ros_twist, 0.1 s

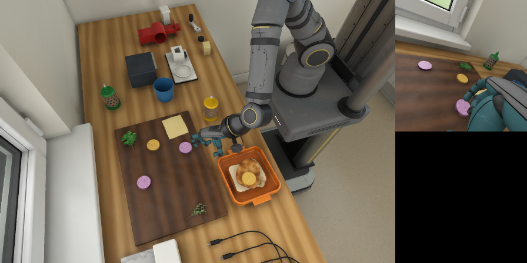R 458 165 105, 23 23 -95, 70 -71 0, 34, tips 13 7 93, 13 72 93, 5 36 62. Base. Camera 584 506 800, -15 -51 -85, -96 29 0

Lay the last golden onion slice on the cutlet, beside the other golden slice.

twist: {linear: {x: 0.168, y: -0.146, z: -0.015}, angular: {x: 0.03, y: -0.06, z: -0.50}}
gripper: {position: 0.034}
thumb: {thumb_x: 0.000, thumb_y: 0.000, thumb_z: 0.000}
index: {index_x: 0.000, index_y: 0.000, index_z: 0.000}
middle: {middle_x: 0.000, middle_y: 0.000, middle_z: 0.000}
cmd_vel: {linear: {x: 0.000, y: 0.000}, angular: {z: 0.00}}
